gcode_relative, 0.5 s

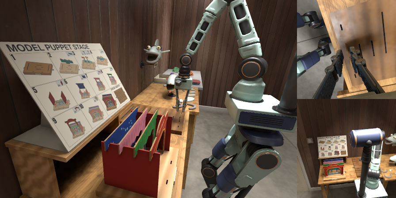R 343 -39 91, 0 1 -100, 100 -1 0, 20. Base. Camera 302 857 448, 25 -91 -33, -96 -27 3

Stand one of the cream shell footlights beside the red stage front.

G91 G1 X-1.2 Y-5.7 Z-18.3
